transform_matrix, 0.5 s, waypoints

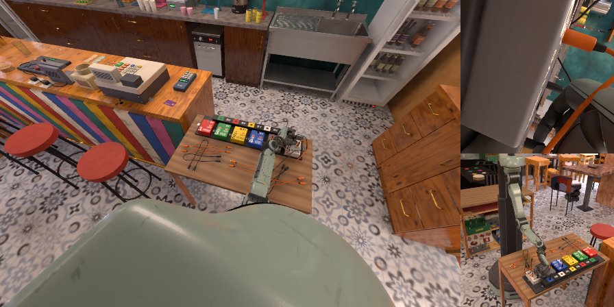R 814 87 66, 62 -71 -34, 76 65 1, 0, tips 18 44 128, 24 67 133, 8 54 76, -13 51 68. Base. Head 38 57. Camera 82 42 817, 44 34 -83, 61 -79 0
matrix: -0.218 0.756 0.618 0.814 0.262 0.655 -0.709 0.087 -0.940 0.008 -0.341 0.066; gripper: 0.000; thumb: 0.018 0.044 0.128; index: 0.024 0.067 0.133; middle: 0.008 0.054 0.076; ring: -0.013 0.051 0.068
base: 0.000 0.000 0.000
head: 0.655 0.988

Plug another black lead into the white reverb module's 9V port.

matrix: -0.231 0.757 0.612 0.811 0.256 0.654 -0.712 0.086 -0.939 -0.007 -0.345 0.064; gripper: 0.016; thumb: 0.022 0.033 0.130; index: 0.023 0.080 0.130; middle: 0.008 0.052 0.089; ring: -0.013 0.049 0.080
base: 0.000 0.000 0.001
head: 0.653 0.988
